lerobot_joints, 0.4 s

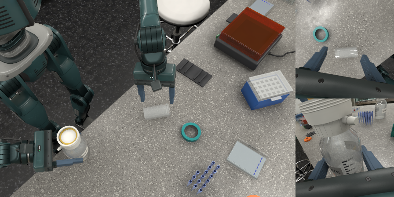R joints 22 74 -61 118 -101 -11 -20, 446 -206 998, 73 65 -24, 66 -75 -2, 68. L joints 95 16 -99 72 -88 71 -13, 583 29 1071, 21 -14 -97, -92 -36 -15, 78. Torso joints 496. Base. Camera 746 -326 1743, -24 44 -87, 86 51 2
{"right_j1.pos": 21.7, "right_j2.pos": 74.1, "right_j3.pos": -60.5, "right_j4.pos": 117.6, "right_j5.pos": -100.8, "right_j6.pos": -11.1, "right_j7.pos": -20.1, "right_grip.pos": 62, "left_j1.pos": 95.5, "left_j2.pos": 15.6, "left_j3.pos": -98.8, "left_j4.pos": 71.7, "left_j5.pos": -88.3, "left_j6.pos": 71.1, "left_j7.pos": -12.8, "left_grip.pos": 71, "t1.pos": 496.5, "forward.pos": 0.0, "left.pos": 0.0, "turn_left.pos": 0.0}

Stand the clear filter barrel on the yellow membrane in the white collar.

{"right_j1.pos": 21.6, "right_j2.pos": 75.7, "right_j3.pos": -61.0, "right_j4.pos": 117.4, "right_j5.pos": -101.9, "right_j6.pos": -12.5, "right_j7.pos": -18.1, "right_grip.pos": 53, "left_j1.pos": 96.0, "left_j2.pos": 8.1, "left_j3.pos": -100.9, "left_j4.pos": 65.9, "left_j5.pos": -84.5, "left_j6.pos": 84.1, "left_j7.pos": -35.8, "left_grip.pos": 71, "t1.pos": 496.6, "forward.pos": 0.0, "left.pos": 0.0, "turn_left.pos": 0.0}
